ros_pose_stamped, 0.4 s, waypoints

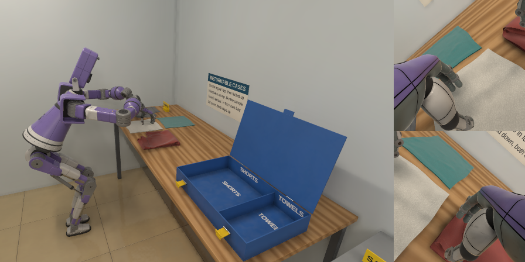R 586 -98 102, 0 0 -100, 99 12 0, 57, tips 15 10 125, 21 82 125, 4 83 126, -12 83 121. L 586 98 102, 0 -1 -100, -99 13 0, 57, tips 15 -11 124, 21 -82 125, 4 -83 125, -13 -84 122. Base. Camera -3 -1899 789, 47 80 -37, 87 -48 6
right_pose: {position: {x: 0.5857, y: -0.0977, z: 0.1022}, orientation: {x: -0.665, y: -0.747, z: 0.001, w: 0.001}}
right_gripper: {position: 0.0574}
right_thumb: {thumb_x: 0.0147, thumb_y: 0.0102, thumb_z: 0.1245}
right_index: {index_x: 0.0213, index_y: 0.0824, index_z: 0.1252}
right_middle: {middle_x: 0.0037, middle_y: 0.0827, middle_z: 0.1256}
right_ring: {ring_x: -0.0123, ring_y: 0.0835, ring_z: 0.1213}
left_pose: {position: {x: 0.5863, y: 0.0978, z: 0.1023}, orientation: {x: 0.661, y: -0.750, z: 0.001, w: 0.004}}
left_gripper: {position: 0.0572}
left_thumb: {thumb_x: 0.0152, thumb_y: -0.0106, thumb_z: 0.1242}
left_index: {index_x: 0.0213, index_y: -0.0824, index_z: 0.1250}
left_middle: {middle_x: 0.0038, middle_y: -0.0832, middle_z: 0.1251}
left_ring: {ring_x: -0.0127, ring_y: -0.0840, ring_z: 0.1220}
base: {forward: 0.0000, left: 0.0000, turn_left: 0.000}

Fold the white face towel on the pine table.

right_pose: {position: {x: 0.5849, y: -0.0985, z: 0.1028}, orientation: {x: -0.665, y: -0.747, z: 0.001, w: 0.001}}
right_gripper: {position: 0.0573}
right_thumb: {thumb_x: 0.0148, thumb_y: 0.0103, thumb_z: 0.1246}
right_index: {index_x: 0.0213, index_y: 0.0826, index_z: 0.1252}
right_middle: {middle_x: 0.0037, middle_y: 0.0829, middle_z: 0.1257}
right_ring: {ring_x: -0.0122, ring_y: 0.0830, ring_z: 0.1213}
left_pose: {position: {x: 0.5857, y: 0.0970, z: 0.1028}, orientation: {x: 0.661, y: -0.750, z: 0.001, w: 0.003}}
left_gripper: {position: 0.0569}
left_thumb: {thumb_x: 0.0154, thumb_y: -0.0103, thumb_z: 0.1242}
left_index: {index_x: 0.0213, index_y: -0.0823, index_z: 0.1249}
left_middle: {middle_x: 0.0038, middle_y: -0.0834, middle_z: 0.1250}
left_ring: {ring_x: -0.0127, ring_y: -0.0843, ring_z: 0.1220}
base: {forward: -0.0025, left: 0.0530, turn_left: 0.009}
